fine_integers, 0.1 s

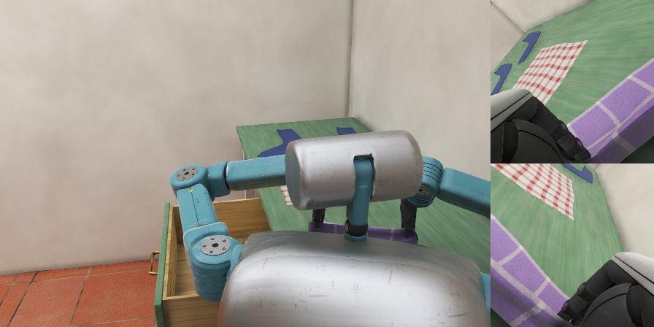R 560 -109 865, 1 0 -100, 100 0 1, 0, tips 15 35 124, 20 49 125, 4 47 125. L 558 114 867, 0 0 -100, -100 1 0, 0, tips 15 -36 125, 21 -49 125, 4 -48 125. Base. Camera -477 -27 1451, 88 29 -37, 29 -95 -4
56006,-10859,86493,22196,22145,23,0,1494,3542,12424,2044,4893,12492,394,4741,12516,55807,11376,86666,-22064,22303,-14,0,1475,-3615,12491,2096,-4874,12514,419,-4802,12500,0,0,0

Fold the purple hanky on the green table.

52502,-10876,83793,22229,22174,-57,0,1580,4388,12175,2008,4449,12317,423,4488,12335,52396,11404,83966,-22082,22326,77,0,1604,-4775,12147,2022,-4249,12299,434,-4614,12409,-4,-7,0
